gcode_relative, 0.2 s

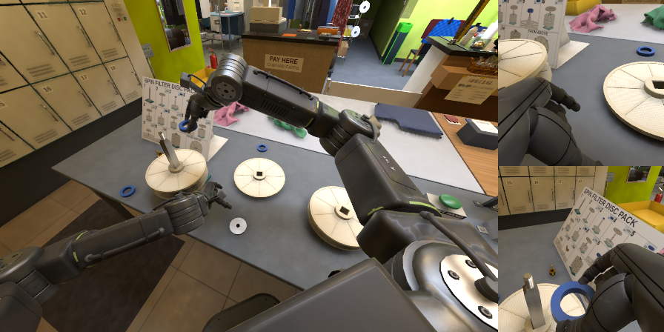R 584 -15 280, 0 57 -82, 100 0 0, 29, tips 12 10 105, 12 66 105, 5 38 53, -8 35 47, -18 35 43. L 448 -63 71, 5 -57 -82, -100 -9 1, 50, tips 13 3 105, 13 -82 105, 5 -37 62, -8 -34 55, -18 -33 50. Base. Head -21 46. Camera 129 -29 543, 64 -25 -72, -36 -93 0

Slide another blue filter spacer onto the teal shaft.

T1 G91 G1 X11.6 Y37.7 Z-2.3 A0.0 B0.3 C3.9 S14.2
T2 G91 G1 X0.0 Y0.0 Z0.0 A0.0 B0.0 C0.0 S50.1
